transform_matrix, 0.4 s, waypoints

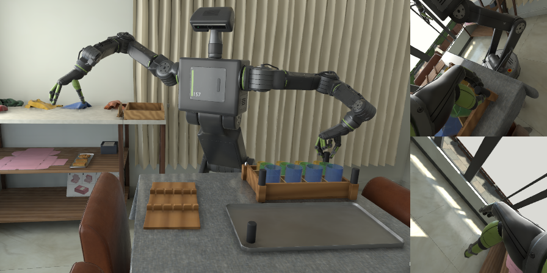R 354 -524 1008, 0 0 -100, 78 -63 0, 96, tips 15 -12 123, 21 106 124, 4 106 125, -13 107 122, -28 104 102. L 70 514 853, -2 -1 -100, -1 100 -1, 15, tips 15 -31 124, 23 -62 125, 5 -60 125, -10 -43 56, -22 -42 50. Base. Camera 1437 520 1219, -91 -35 -24, -37 93 4
right matrix: 0.625 0.780 0.003 0.354 0.780 -0.625 -0.001 -0.524 0.001 0.003 -1.000 1.008; gripper: 0.096; thumb: 0.015 -0.012 0.123; index: 0.021 0.106 0.124; middle: 0.004 0.106 0.125; ring: -0.013 0.107 0.122; little: -0.028 0.104 0.102
left matrix: -1.000 -0.014 -0.019 0.070 -0.014 1.000 -0.015 0.514 0.019 -0.014 -1.000 0.853; gripper: 0.015; thumb: 0.015 -0.031 0.124; index: 0.023 -0.062 0.125; middle: 0.005 -0.060 0.125; ring: -0.010 -0.043 0.056; little: -0.022 -0.042 0.050
base: 0.000 0.000 0.000

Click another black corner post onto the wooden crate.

right matrix: 0.625 0.780 0.003 0.354 0.780 -0.625 -0.001 -0.524 0.001 0.002 -1.000 1.008
left matrix: -1.000 -0.015 -0.017 0.071 -0.015 1.000 -0.014 0.514 0.017 -0.014 -1.000 0.855; gripper: 0.020; thumb: 0.015 -0.028 0.124; index: 0.023 -0.065 0.126; middle: 0.005 -0.063 0.125
